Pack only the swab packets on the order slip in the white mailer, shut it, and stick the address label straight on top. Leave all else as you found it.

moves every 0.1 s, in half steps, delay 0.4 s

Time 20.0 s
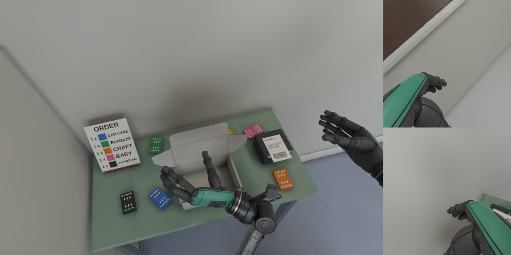C554 R577628340413486548540537584096t515488623i521606624m504606625r487607622l472604602e686608282 L489635321448490585579533553096t515512623i521394624m504394625r487393622l472396602e508712243

hold
B502503502
B509512507
B517524513
B525535519
B530543523
B533548526
B533548526
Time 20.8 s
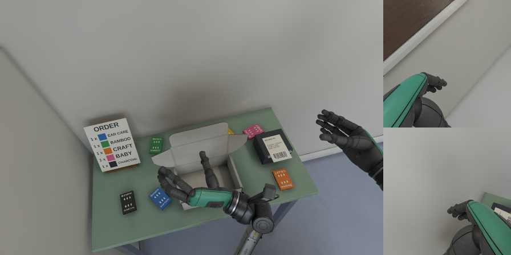C554 R574627341413485547539537585096t515488623i521606624m504606625r487607622l472604602e684608284 L486634321446489584578533554096t515512623i521394624m504394625r487393622l472396602e505712244

B532545525
B528539522
B522531517
L506496497 B514520511
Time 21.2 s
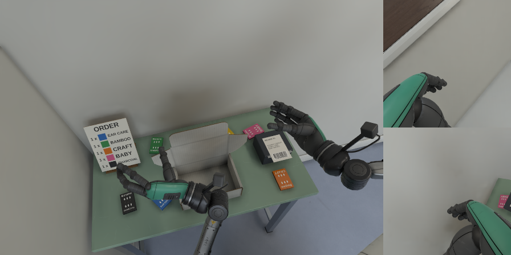C554 R543628352409486540533537587096t515488623i521606624m504606625r487607622l472604602e660608301 L456635326441490580574533559096t515512623i521394624m504394625r487393622l472396602e485712249

R509496495
hold
hold
hold
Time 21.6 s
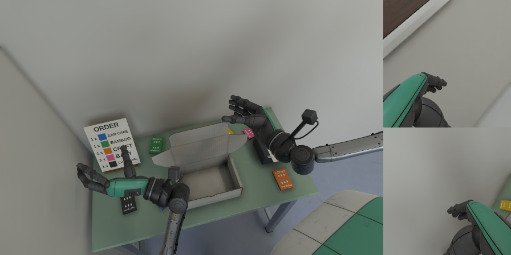C554 R517629359407487535528537589096t515488623i521606624m504606625r487607622l472604602e636608316 L432636327436490576570532563096t515512623i521394624m504394625r487393622l472396602e465712252

hold
hold
hold
hold
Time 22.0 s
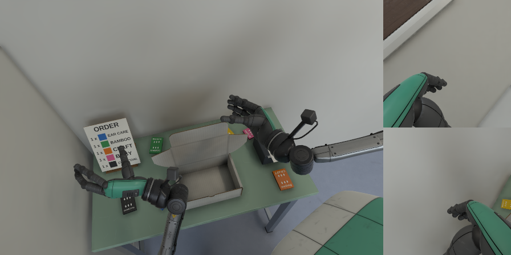C554 R518628358407486534527537589096t515488623i521606624m504606625r487607622l472604602e634608317 L434634326436490576570533564096t515512623i521394624m504394625r487393622l472396602e463712252

hold
hold
hold
Li499500500m500507500r500502500
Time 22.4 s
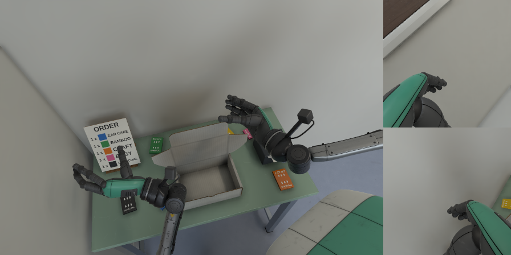C554 R517628359407486534527537589096t515488623i521606624m504606625r487607622l472604602e634608317 L432635327436490576570532564096t515512623i521394624m504394625r487393622l472396602e463712252

Li497500500m500533494r500520501l501508504
Li495500500m501555473r501551487l503537506
Li495500500m502550457r502562457l507561486
Lm502527461r502541448l506552460
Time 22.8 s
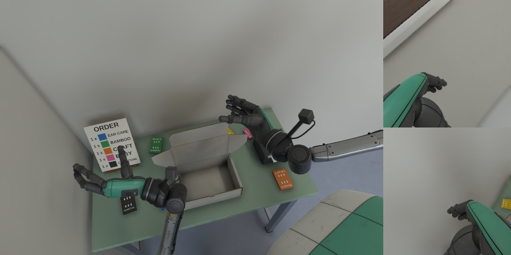C554 R517628359407486534527537589096t515488623i521606624m504606625r487607622l472604602e634608317 L432635327436490576570533564096t515512623i521394624m504394625r487393622l472396602e463712252

Lr502514463l504525456
Lm500502493r501501487
Lm500500495l500500492
Lr500499496l500500495
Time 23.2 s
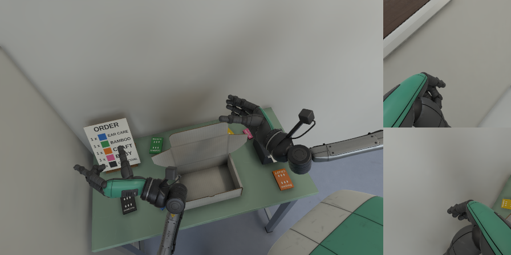C554 R517628358407486534527537589096t515488623i521606624m504606625r487607622l472604602e634608317 L432635327436490576570533564073t515512623i516395624m505453591r489456593l476449599e463712252

hold
Lr500500498l501500498
Ll501500499
Ri499500500m500493500r500499500
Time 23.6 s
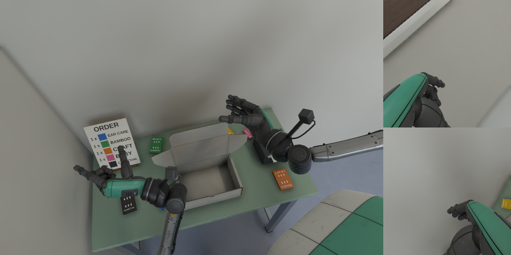C554 R517628358407486534527537589096t515488623i521606624m504606625r487607622l472604602e634608317 L432635327436490576570533564072t515512623i515395624m506457576r490460569l479461563e463712252

Ri497500500m500467494r500480501l501492504
Ri495500500m501445473r501448487l503463506
Ri495500500m502450457r502438457l507439486
Rm502473461r502459447l506448460
Rl504474456
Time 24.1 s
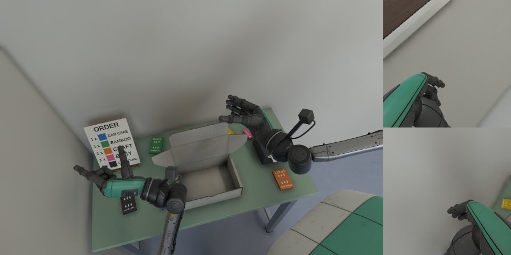C554 R517628358407486534527537589096t515488623i521606624m504601625r487605622l472604602e634608317 L432635327436490576570533564072t515512623i515395624m506456575r490460567l479461560e463712252

Rm500498493r501499488l500497475
Rm500500495r501500498l501500492
Rr500500498l501500498
Rr500501496l500500496
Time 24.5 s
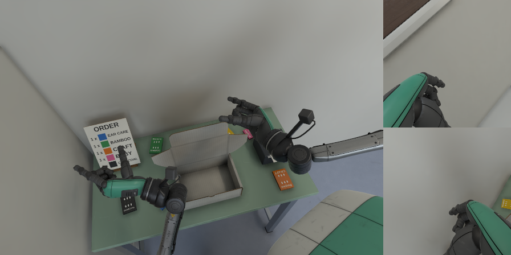C554 R517628358407486534527537589072t515488623i515605624m506544581r489540575l479539578e634608317 L432635327436490576570533564072t515512623i515395624m506456575r490460567l479461560e463712252

Rr500500498l500500498
Rr500500499l500500498
Rl500500499
hold
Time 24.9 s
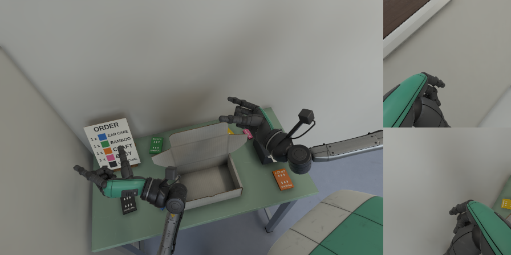C554 R517628358407486534527537589072t515488623i515605624m506544575r490540568l479538563e634608317 L432635327436490576570533564072t515512623i515395624m506456575r490460567l479461560e463712252

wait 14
R498500498486500504500t500503501i500492502
R498502498471498508500t500505502i500491502
R498504502449496513500
R497506505430494520500t500505501e522508497
R499510506417490530500t500502500
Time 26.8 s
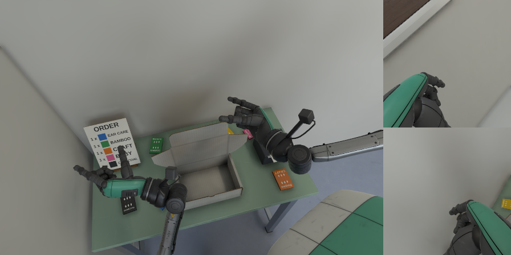C554 R517628358407486535527538588072t515488623i515605624m506544575r490540567l479539560e634608317 L432635327436490576570533564072t515512623i515395624m506456575r490460567l479461560e463712252

R502512512413486539500t500508501i500492501m500500498r500501498l500500499
R507516521412482547500t500501500i500499500m500500499r500500499e543556516
R512520527413480553500t500504501i500497501
R517524532416482561500t500511501i500490501m500500498r500500498l501501498
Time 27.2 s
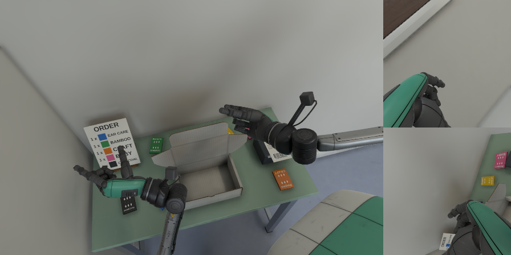C554 R516630359407489536517574565061t515494625i515597626m506544575r490540567l479539560e637609317 L432635327436490576570533564072t515512623i515395624m506456575r490460567l479461560e463712252

R520528538421488566500t499500500i500501500m500500501r500500501l501500500
R522532543427494569500t500504500i500497500m500500499r500500499l500500499
R525534545431500570500t500494498i500509498m500500502r500500502l500500501e520644509
R527536545435508568500r500500501l500500501e508638499
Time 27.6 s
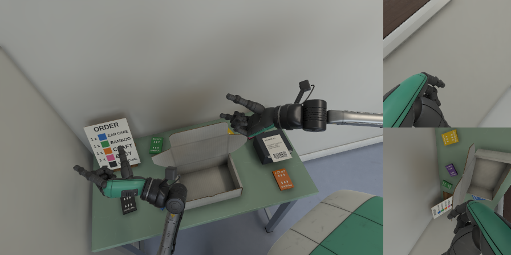C554 R518633364409478534479598505055t515499625i515593626m506544573r490540565l478539559e645621321 L432635326436490576570533564072t515512623i515395624m506456575r490460567l479461560e463712252

R527534547437516566500t500495499e497640490
R527540551432524564500e483648480
R530544556428532563500e467650468
R532548556426540559500e456632464
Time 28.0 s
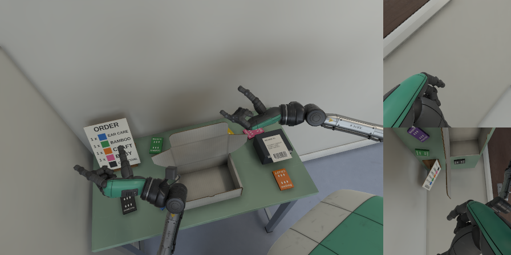C554 R524639374425457551435563457052t515501625i515593626m506544574r490540565l479539559e651649325 L432635327436490576570533564072t515512623i515395624m506456575r490460567l479461560e463712252

R532554556423544553500e447604471
R532552554420548548500e443572484
R532558554415550542500e439544499
R530562552412548537500e435524509
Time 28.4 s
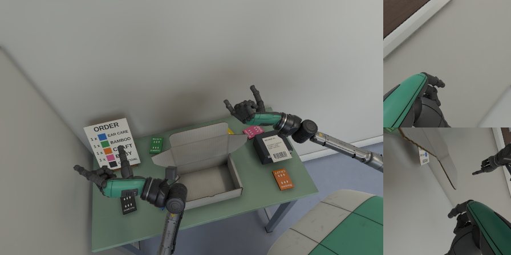C554 R531648387459465584410501456058t515497624i515596625m506544575r490540566l479539560e648678322 L432635327436490576570533564072t515512623i515395624m506456575r490460567l479461560e463712252

R531568548410544535500e434510518
R533572546408540533500
R533580544406536536500
R536586539407528540500
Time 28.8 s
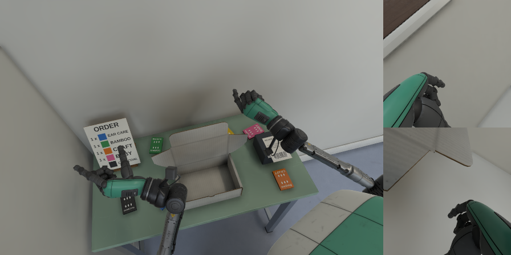C554 R540662400497516599410456504058t515497624i515596625m506544575r490540566l479539560e637694318 L432635327436490576570532564072t515512623i515395624m506456575r490460567l479461560e463712252

R539594535407522544500
R541602533410514549500
R542608528415510555500
R544610522423506557500
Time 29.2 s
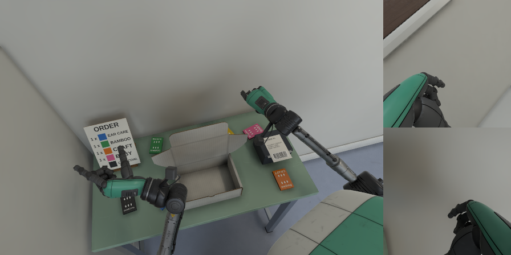C554 R548682409508577563432458560058t515497624i515596625m506544575r490540566l479539560e624694322 L432635327436490576570532564072t515512623i515395624m506456575r490460567l479461560e463712252

R541608516434504560500
R534590511449502550500
R523562507467502535500
R510532503482502519500
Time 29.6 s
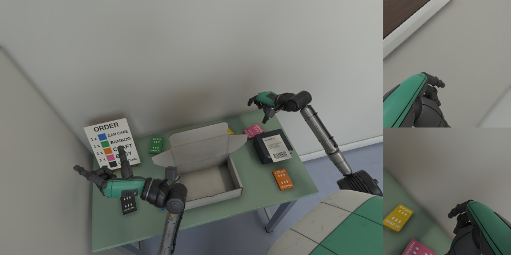C554 R556705413477597503450486586058t515497624i515596625m506544575r490540566l479539560e619694323 L432635327436490576570533564072t515512623i515395624m506456575r490460567l479461560e463712252

R504512499
R502500500500500500500
hold
hold
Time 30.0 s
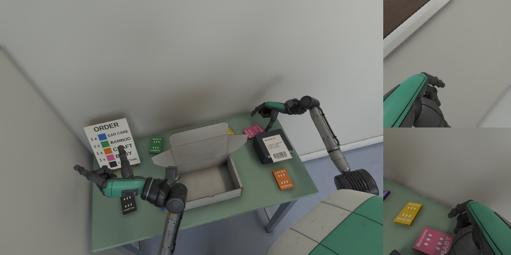C554 R561722414446580472454500589058t515497624i515596625m506544575r490540566l479539560e616692325 L432635327436490576570533564072t515512623i515395624m506456575r490460567l479461560e463712252

R500500500
hold
hold
hold
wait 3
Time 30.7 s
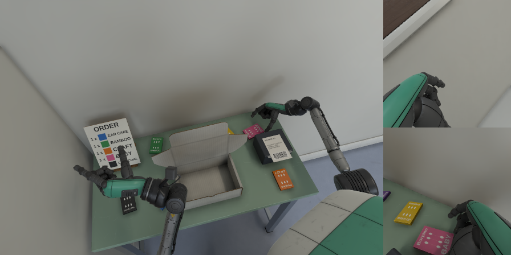C554 R561723414446579471454500589058t515497624i515596625m506544575r490540566l479539560e615692325 L432635327436490576570533564072t515512623i515395624m506456575r490460567l479461560e463712252

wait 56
R500504498t500502500i500497500
R498510498t500505500i500494500
R495518497t500505500i500494500
R495526495t500505500i500494500
R495528495t500505500i500494500
R495528497t500505500i500494500
R495524497t500505500i500494500
R495520497t500504500i500494500
